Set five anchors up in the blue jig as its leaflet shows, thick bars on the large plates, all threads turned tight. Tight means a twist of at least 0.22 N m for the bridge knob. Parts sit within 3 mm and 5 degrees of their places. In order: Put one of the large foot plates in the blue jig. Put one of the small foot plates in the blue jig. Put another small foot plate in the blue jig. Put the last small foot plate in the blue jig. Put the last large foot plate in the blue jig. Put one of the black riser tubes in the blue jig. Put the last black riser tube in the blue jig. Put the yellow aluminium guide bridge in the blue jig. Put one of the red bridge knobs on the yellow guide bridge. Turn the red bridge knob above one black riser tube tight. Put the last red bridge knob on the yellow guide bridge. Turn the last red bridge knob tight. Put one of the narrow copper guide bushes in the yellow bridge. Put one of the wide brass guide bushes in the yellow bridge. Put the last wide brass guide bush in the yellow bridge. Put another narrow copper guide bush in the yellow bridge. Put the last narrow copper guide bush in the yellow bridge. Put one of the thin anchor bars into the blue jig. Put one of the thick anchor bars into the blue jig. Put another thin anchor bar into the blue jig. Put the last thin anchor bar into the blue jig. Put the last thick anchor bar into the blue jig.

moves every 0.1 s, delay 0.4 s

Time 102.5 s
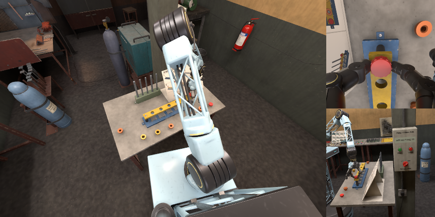C555 R562693426501600500540500408031t500472675i530596676m500526678r470595676e511544361

R500500500500450501500t500494500i500507497m500504500r500507497
R500500500500450501500i500516491m500504500r500516491
R500499499500450501500t500495501i500517490m500504500r500517491
R500499499500449500500i500516490m500502500r500516490
R501499499501449500500i500514490m500501500r500514490
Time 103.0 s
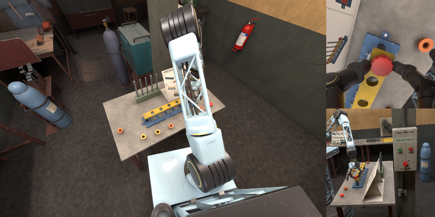C555 R562694425501600500571500430035t500471675i530596676m500530678r470595676e517540360

R501499500500448501500i500511491m500499500r500512491
R501500499500448501500i500508494r500509493
R500500500500448501500r500505496
R500499500500448501500
R501499500500448500500
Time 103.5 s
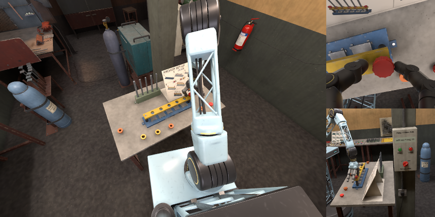C555 R562693425501600500596499528046t500465676i530617664m500534678r470615664e532535358

R501500499501447500500
R501500499500446501500
R501499500500445501500
R501500501500445501500
R501500500500446500500
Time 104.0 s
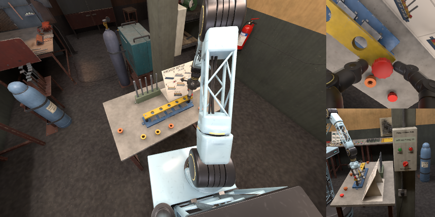C555 R562693425500600500529500596046t500465676i530624657m500534678r470624657e546533357

R501500500501448500500
R501500501501448501500
R501499501500448501500
R501499501500448500500
R500500500500448500500
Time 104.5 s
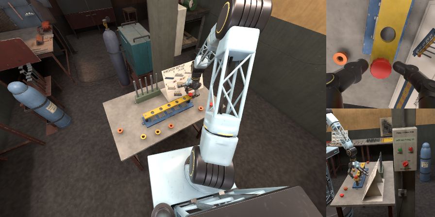C555 R562693425500600500432500573046t500465676i530624657m500534678r470624657e562532356

R500500500500449500500
R500500501501450501500
R500500501501450501500
R500499500500450500500
R500500500500458500500
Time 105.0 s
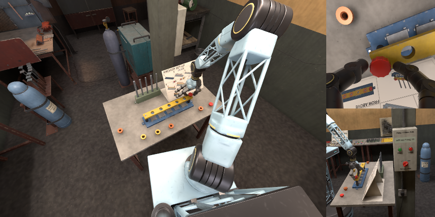C555 R563693425500600499402500482045t500465676i530624657m500534678r470624657e576535354

R500500501500478500500
R500500500
hold
hold
Rt500503500m500497500
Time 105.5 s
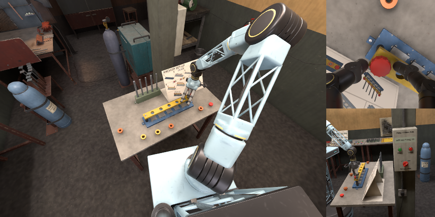C555 R562693425500600499448500414045t500465676i530624657m500534678r470624657e590540352

R500501500t500506500m500494500
Rt500510500m500491500
R500501500500503500500t500507500m500493500
R500500500500521500500t500507498i500498502m500490497r500499501
R500500499500540500500t500515494i500494505m500475490r500496503
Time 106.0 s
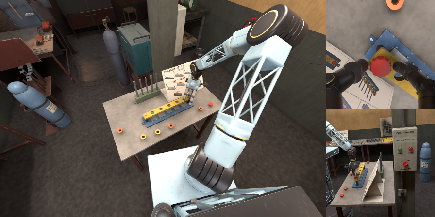C555 R562694425500600499458500409043t500466676i530624657m500532678r470624657e590540352

R499501499500549500500t500525489i500493506m500462482r500492506
R500500499500550500500t500526489i500493506m500461481r500492507
R500500499500551500500t500527489i500492506m500461482r500492506
R499500499499552500500i500492506r500492506
R499500498499552500500i500492506r500492506
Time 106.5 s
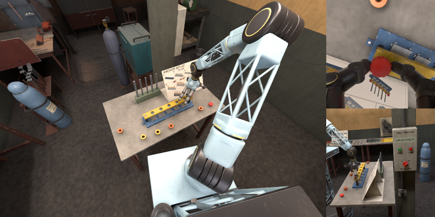C555 R563694425500600500426500433032t500471676i530621660m500526677r470622660e586538353

R499500498499552500500i500492505r500492505
R499500498499552499500r500492505
R498500498499553499500i500497502r500496503
R498500498500553500500i500496502r500495503
R498500498500554500500i500495502r500497501
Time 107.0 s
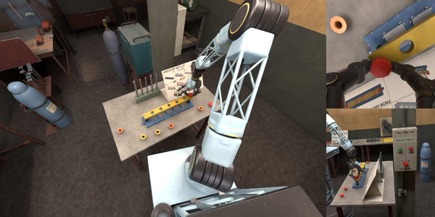C555 R563694425500600500401500514031t500472675i530612668m500526677r470611668e572534354

R498501498499555500500i500497501r500502498
R497501498499555500500i500496502m500460482
R497501498499554500500i500494503
R497501498499553500500
R497501498499553500500
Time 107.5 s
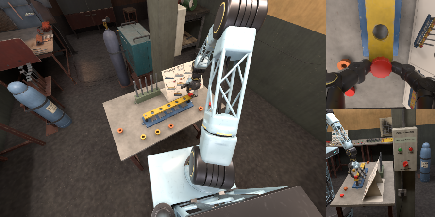C555 R563694425500600501469499595031t500472675i530602673m500526677r470598676e558532356

R497501498499553500500
R497501498498552500500
R497502498498552500500
R497502499499552500500
R497502498499551500500
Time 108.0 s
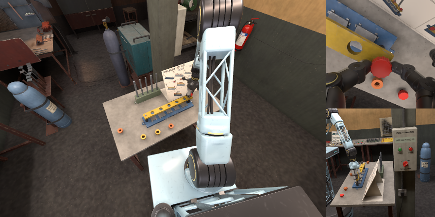C555 R563694425500600501565499576031t500473675i530596676m500527677r470601674e543533358

R497502498499551500500
R497502498499550500500
R497502498499550500500
R497502498499549500500
R498502498499548500500
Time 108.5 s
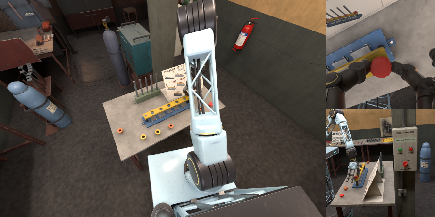C555 R562694426500600501599500488030t500473675i530596676m500527677r470601674e528536359

R498502498500541501500
R498502498500522501500
Re493504501
hold
R497502498500499500500
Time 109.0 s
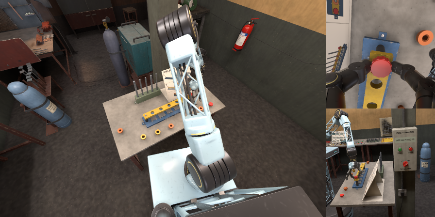C555 R562694426501600500550500413030t500473675i530596676m500527677r470601674e513542361

hold
Rt500516495m500474491r500504498
Rt500503499m500495499r500501500
R497501498t500499500m500500501
Rm500501500
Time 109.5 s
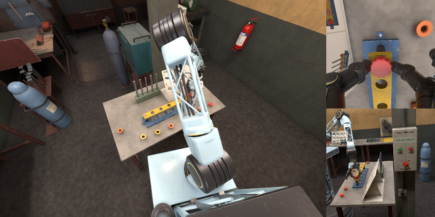C555 R562694426500600500539500408030t500473675i530596676m500527677r470601674e510545361

R498501498500492500500t500500499
R499501499500473500500t500499500m500500499
R500500499500458501500t500495500i500505497m500503500r500506497
R501500500500451501500t500493501i500516491m500505500r500513491
R500500500500450500500t500494501i500522487m500505500r500517488
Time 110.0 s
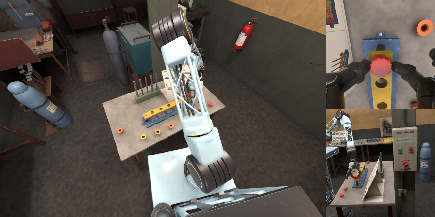C555 R562694426500600500540500409035t500471675i530596676m500529678r470600675e510544361

R500499499500450500500i500519488m500503500r500512492
R500499499500450501500t500499500i500514490r500513490
R501499500501449501500m500499500r500509492
R500500500501448501500r500507494
R500499499500448500500i500505496
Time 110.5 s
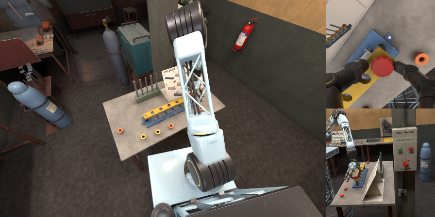C555 R562694425500600500591500458044t500466676i530609669m500533678r470610669e520539360

R500499499500448500500i500505496r500502498
R500500500500448501500
R501500500500448501500
R501499500500448501500
R501499500500447501500
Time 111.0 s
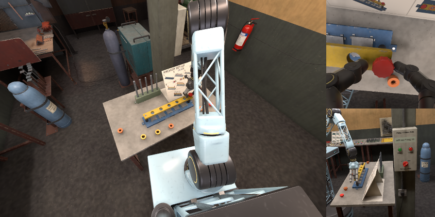C555 R562694425501600500580499560045t500465676i530622659m500534678r470625657e535534359

R501500500500446500500
R501500500501445500500
R500499500501445501500
R501499500500445501500
R501500500500446500500
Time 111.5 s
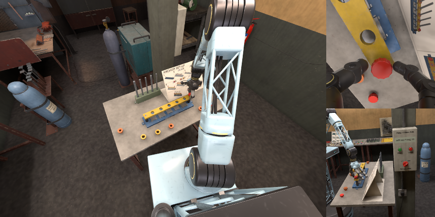C555 R562694425500600500492500600045t500465676i530623658m500533678r470624657e550532357

R501500501500447500500
R500500500500448500500
R501500501500448501500
R500500501500448501500
R500499501501449500500
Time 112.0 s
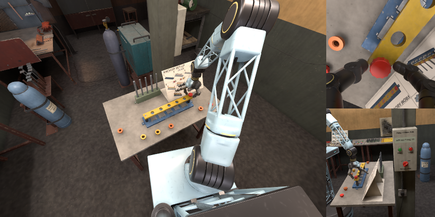C555 R562694425500600500410500543045t500465676i530623658m500533678r470624657e565533355

R500499500501450500500
R500499500500451500500
R501500500500451501500
R500501501500465501500
R500500501501486500500
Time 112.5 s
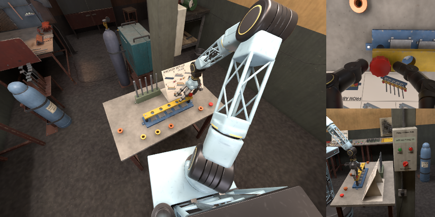C555 R562694425501600500414500448045t500465676i530623658m500533678r470624657e580536354

hold
R499500499500501500500
Rt500501500
Rt500504500m500496500
R499501500t500508500m500493500
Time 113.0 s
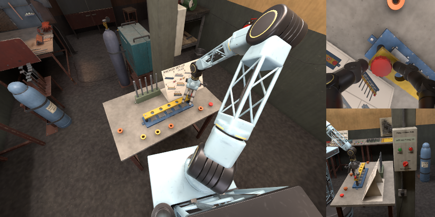C555 R562694426500600500459500409045t500465676i530623658m500533678r470624657e590540352

Rt500510500m500490500
Rt500502500m500498500
R500500500500515500500t500509497i500499500m500486495r500496503
R500501499500536500500t500518493i500496503m500470488r500493506
R500501499500547500500t500527489i500493506m500460481r500492506
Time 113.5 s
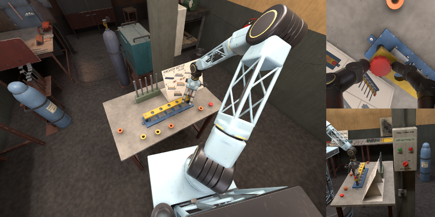C555 R562694425500600500458500409037t500469676i530623658m500529678r470624657e590540353

R500500499499550500500i500493505m500462482r500492506
R500500499499551500500t500527489i500494504m500461482r500492506
R500500498499552500500i500495504r500492505
R499500498500552500500i500492505r500492505
R499500497499553500500i500492505r500492505
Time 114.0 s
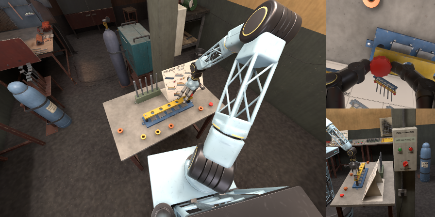C555 R562694425500600500423500436031t500471675i530616664m500526677r470619662e584537353

R499500497499553500500i500495503r500492505
R498500497499553500500i500496502r500493504
R498501497499554500500i500497502r500492504
R497501497499555500500i500497502r500493504
R497501497499555500500i500497501r500494503
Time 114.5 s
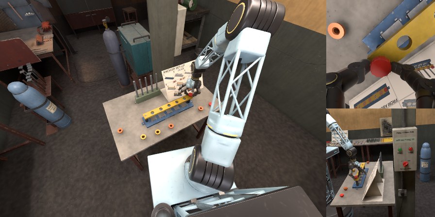C555 R563694426500600500408500538031t500472675i530605672m500526677r470606670e570534355

R496501497499555500500i500499500
R496501497499555499500
R496501497499555499500i500497501
R496501498499554500500
R496501498499553500500
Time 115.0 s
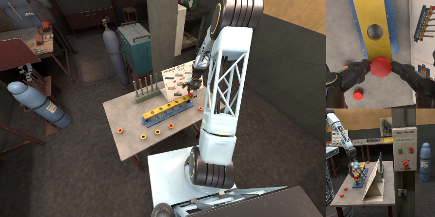C555 R563694425499600501485499599031t500472675i530600674m500526677r470596676e555533357

R496502499499552500500i500496501
R496502499499552500500
R496502499499552500500
R496502499499551500500
R496502499499549500500
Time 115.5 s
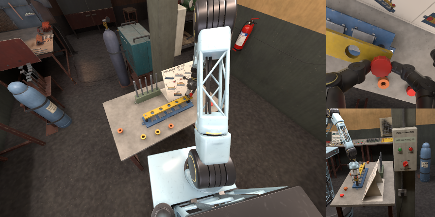C555 R563694425500600501577499564031t500473675i530597675m500527677r470595676e540534358

R497502499499547501500
R497502499500546501500
R498502499500546500500
R498502499499547500500
R498502500499547500500
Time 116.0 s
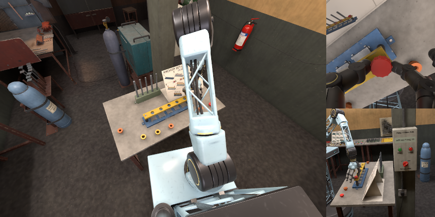C555 R562694425501600500597499474031t500473675i530594676m500527677r470595676e525537360

R499502500500533500500
R502502500500515500500
hold
R504501501
hold
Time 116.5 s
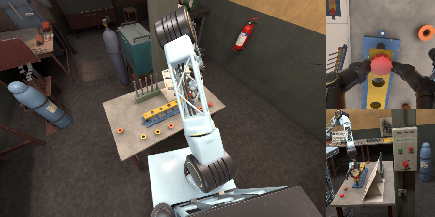C555 R561694425500600500545500411028t500474674i530594676m500526677r470595676e512543361

R505501501500513500500
R504501501500530500500e484511503
R505501501500528499500
hold
R510501500500504500500
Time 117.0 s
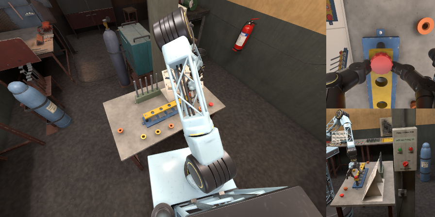C555 R561694425500600500538500408028t500474674i530594676m500525677r470595676e510544361

hold
R510501500500501499500t500520492m500469485
R510500500t500509497m500485495
Rt500499500m500499500
R510500500m500501500
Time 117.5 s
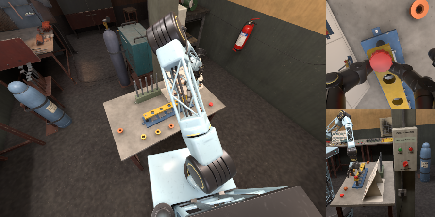C555 R560694426499600500510500400023t500476674i530594676m500522676r470595676e505547362

Rt500499500
R508494499m500499499
R504485499t500501499i500504498m500500499r500504498
R512485498t500497499i500509496m500503499r500508496
R526493496t500492500i500519490m500509500r500518490
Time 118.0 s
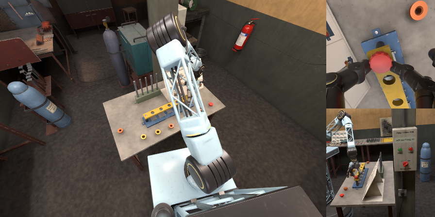C555 R561694426500600500509500400031t500472675i530594676m500526677r470595676e505547361

R541505495500495500500t500486501i500517490m500513501r500520488
R551513495500489500500t500486501i500516490m500514501r500519488
R548515494500479501500t500486501i500512491m500513501r500512491
R539513495500468501500t500487500i500510493m500512500r500508494
R533510497501462500500t500491500i500507494m500509500
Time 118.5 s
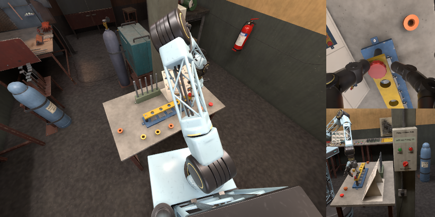C555 R569690425500600500510500400042t500466675i530607670m500532677r470607670e508545361

R530510497501460500500r500503497
R529510496500458500500
R529510497501457500500
R527510497501458500500
R528511497501458500500
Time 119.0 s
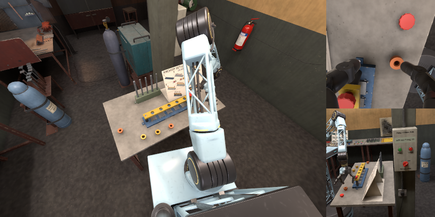C555 R592697422500600500559500419077t500449676i530623658m500549678r470624658e530545367

R529515497501457500500
R529519496501458500500
R521520497500468500500
R511519498500480500500
R504511500501490500500
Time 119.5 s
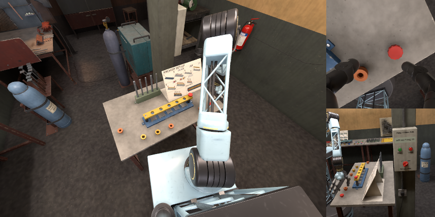C555 R607703420500600500599500487079t500448676i530624657m500550678r470624657e553545368

R502503500
hold
hold
R499505500t500502500m500498500
R499510499t500506500m500495500
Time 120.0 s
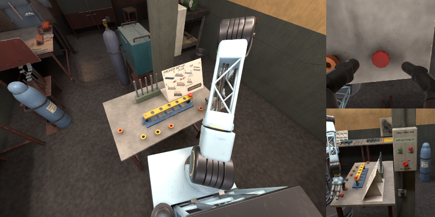C555 R615712419500600500595500531079t500448676i530624657m500550678r470624657e568550369

R499514500t500509500m500491500
R499515500t500511500m500489500
R500513500t500512500m500488500
R500510499t500512500m500488500
R500506499t500512500m500488500
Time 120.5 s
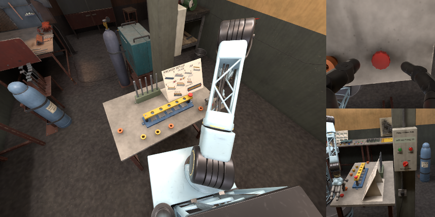C555 R615715419500600500595500530074t500450676i530624657m500548678r470624657e569551369

Rt500512500m500488500
Rt500512500m500488500
Rt500503500i500499501m500495499r500499501
Rt500512496i500495504m500480493r500496504
Rt500521491i500493506m500466484r500493506
